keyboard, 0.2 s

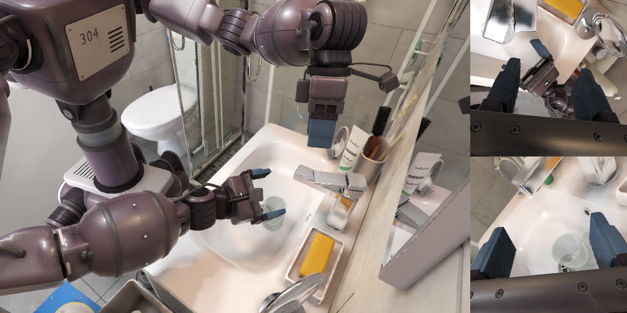R 82 474 378, 88 23 41, 29 41 -86, 86. L 153 294 370, -1 94 -33, -24 -33 -91, 60. Camera 650, 0 69 73, 100 -1 0

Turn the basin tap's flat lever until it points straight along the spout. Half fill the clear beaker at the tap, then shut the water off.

R> a2 f18 w8 k6 e1 j5 L> d7 f15 s3 i4 q2 l4
